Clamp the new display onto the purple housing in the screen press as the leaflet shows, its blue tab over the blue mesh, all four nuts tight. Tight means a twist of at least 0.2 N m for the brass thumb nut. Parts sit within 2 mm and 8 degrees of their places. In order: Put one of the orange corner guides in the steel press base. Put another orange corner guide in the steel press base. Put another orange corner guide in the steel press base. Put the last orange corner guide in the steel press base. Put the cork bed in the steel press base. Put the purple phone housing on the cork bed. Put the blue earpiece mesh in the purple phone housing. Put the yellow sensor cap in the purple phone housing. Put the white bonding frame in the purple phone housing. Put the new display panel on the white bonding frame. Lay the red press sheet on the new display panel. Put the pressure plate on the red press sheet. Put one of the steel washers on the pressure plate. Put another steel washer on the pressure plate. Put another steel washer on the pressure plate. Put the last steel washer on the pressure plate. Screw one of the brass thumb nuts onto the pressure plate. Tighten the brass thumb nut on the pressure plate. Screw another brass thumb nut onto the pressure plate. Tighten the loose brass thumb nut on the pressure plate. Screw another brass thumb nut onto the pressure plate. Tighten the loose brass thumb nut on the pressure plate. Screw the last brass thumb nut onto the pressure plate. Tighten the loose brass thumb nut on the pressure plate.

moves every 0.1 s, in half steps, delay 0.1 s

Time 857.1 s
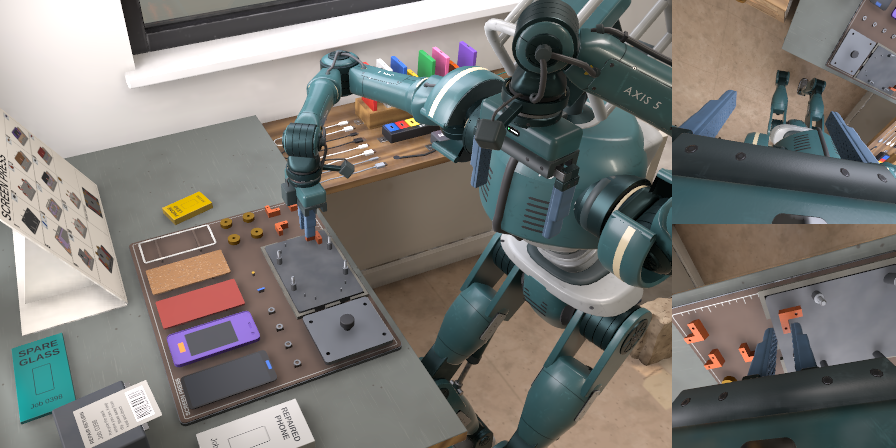C539 R482723521501600500540499408019e502671595 L553628415500600500444499583110e618605399

R440514564
R463526538
R485520515502500502500
R496506504
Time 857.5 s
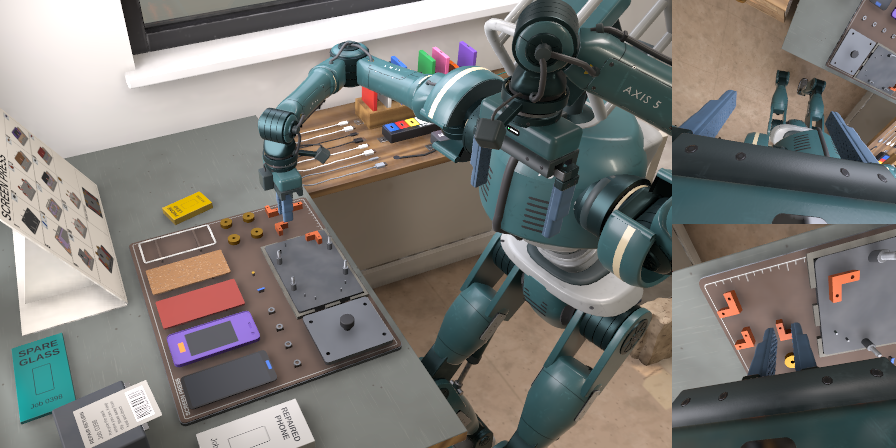C539 R470726533501600500540499408019e506670599 L552628415500600500444499583110e618605399

hold
hold
R500510500
R500520500
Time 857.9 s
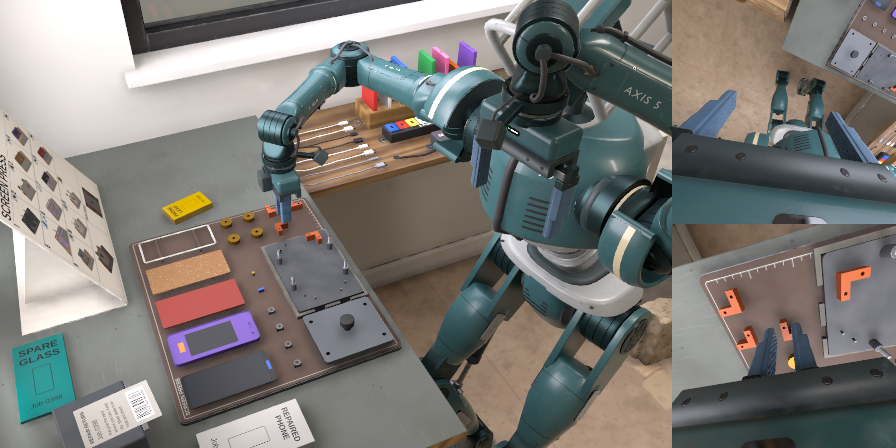C539 R470727533500600500540500408019e506670599 L552628415500600500444499583110e618605399

R500522500
R500520500
R500512500
hold
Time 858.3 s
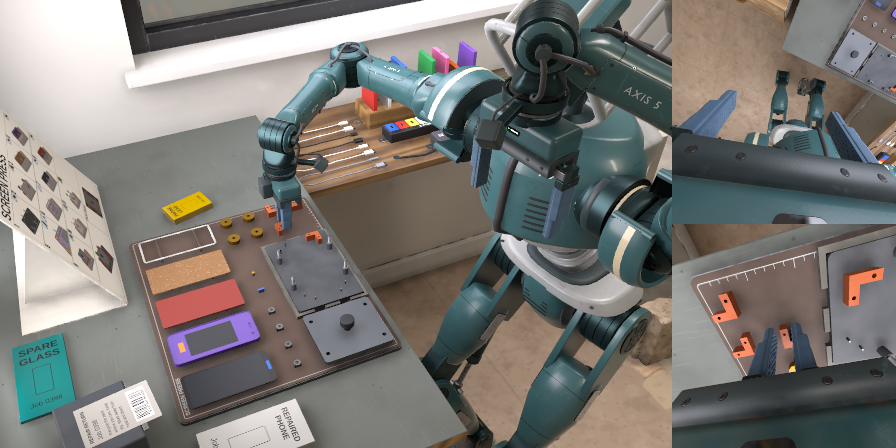C539 R470731533500600500540500408019e506670599 L552628415500600500444499583110e618605399

hold
R500500500500500500481
hold
hold
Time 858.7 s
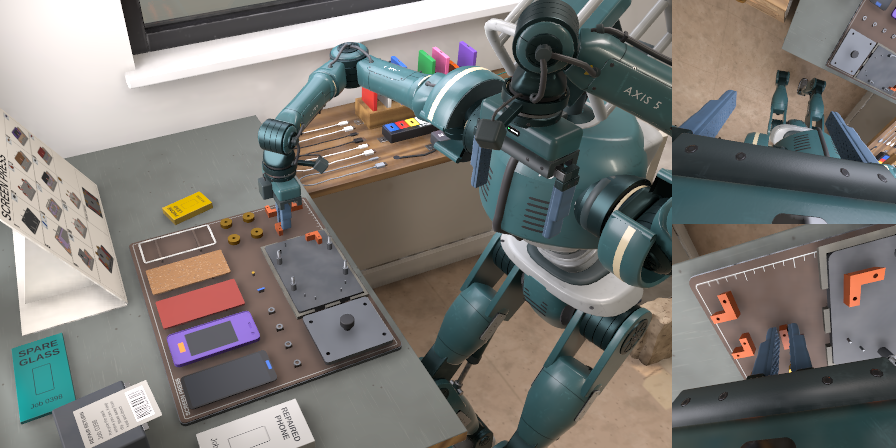C539 R470731533500600500540500408009e506670599 L552628415500600500444499583110e618605399

R500496498
R500478494
R503458480
R506458440
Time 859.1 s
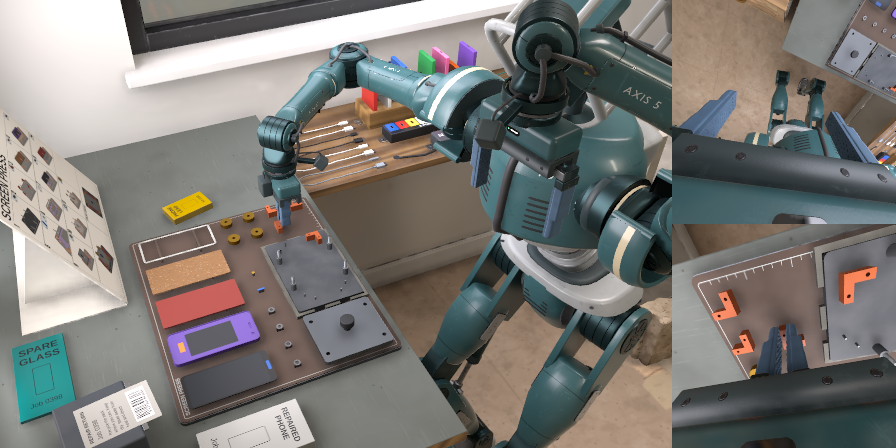C539 R470726531500600500540500408008e505670598 L552628415500600500444500583110e618605399

R508474404500498500500
R506496416
R503514448
R501514478
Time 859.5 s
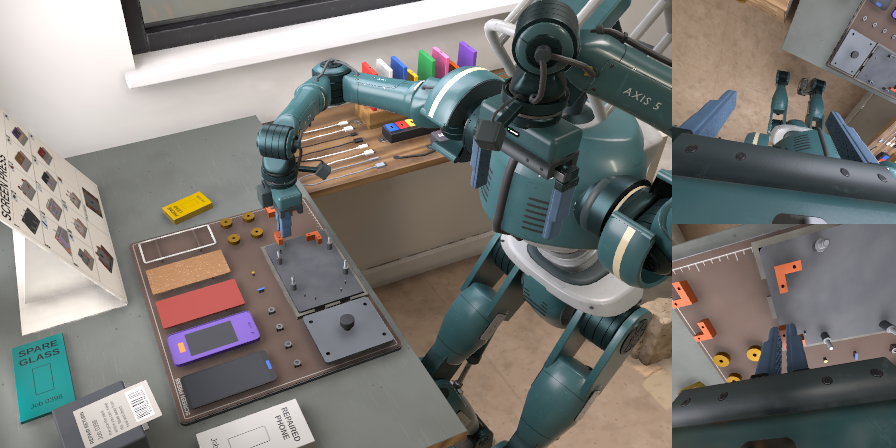C539 R472724515500600500541500409008e495676586 L552628415500600500444500583110e618605399

hold
hold
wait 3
R502504500
R502508502
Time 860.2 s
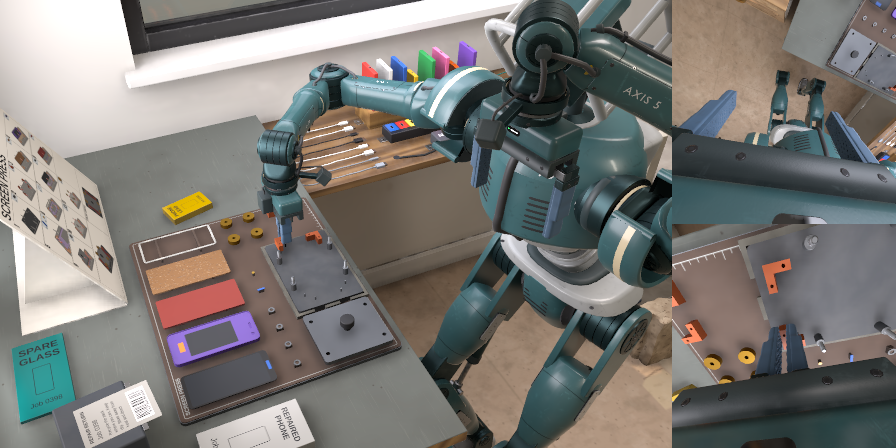C539 R472725514500600500541500409008e495676586 L552628415500600500444500583110e618605399

R500510502500498500500
R500510500
R500510500
R500510500
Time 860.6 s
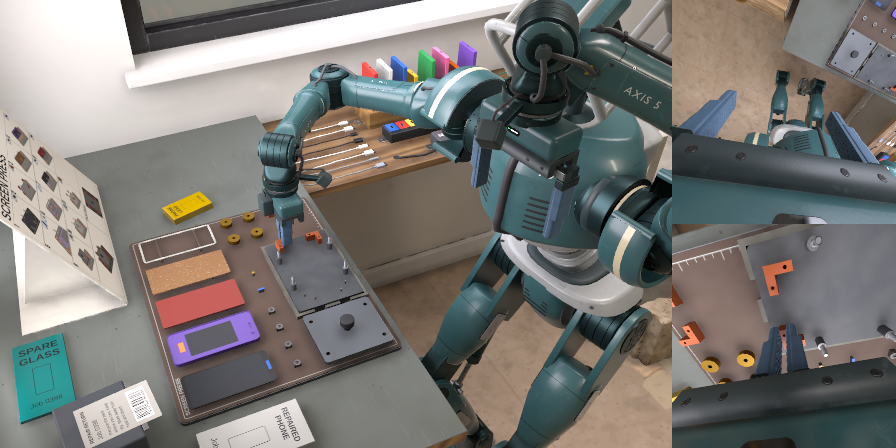C539 R472727514500600500541500409008e495677586 L552628415500600500444499583110e618605399

hold
hold
hold
R500502500500500500511
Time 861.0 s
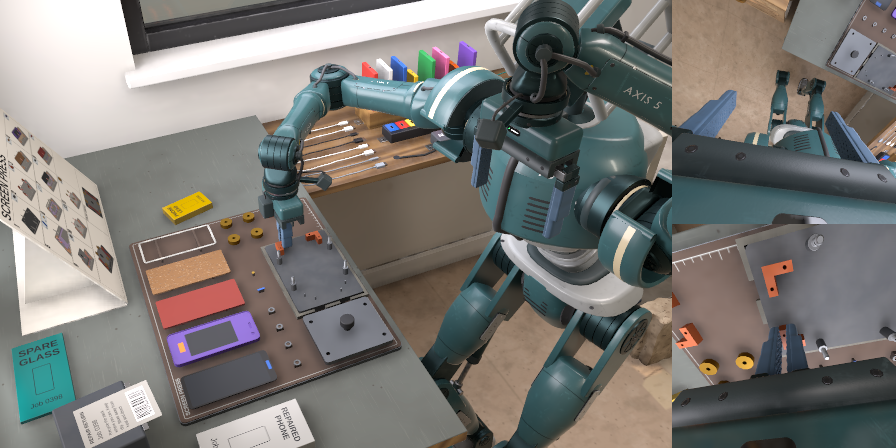C539 R472728514500600500541500409008e495677586 L552628415500600500444499583110e618605399

hold
hold
hold
R500494500
R500474502
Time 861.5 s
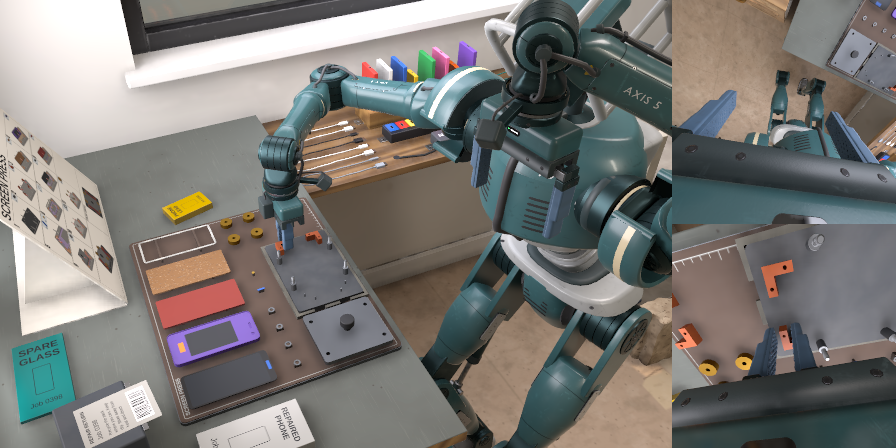C539 R472728514500600500541500409019e495677586 L552628415500600500444499583110e618605399

R497458516
R488464559
R479482599500502498500
R476500619
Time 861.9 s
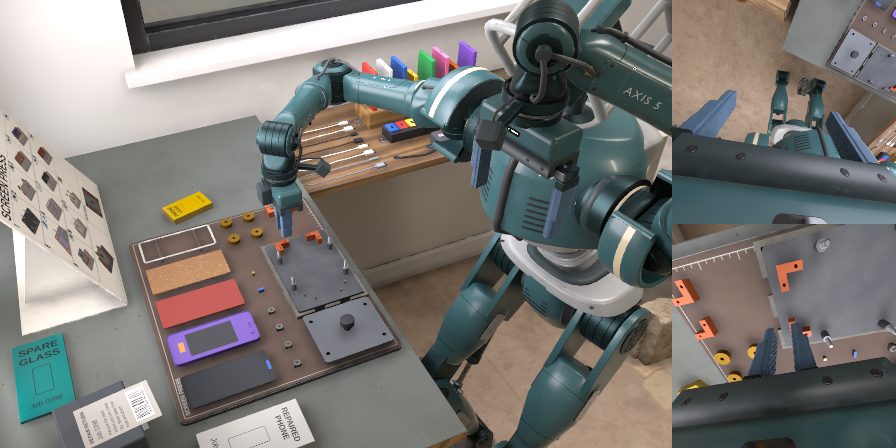C539 R470721523500600500541500409019e501672594 L552628415500600500444499583110e618605399

R476514613
R483524577
R491528542
R495518518
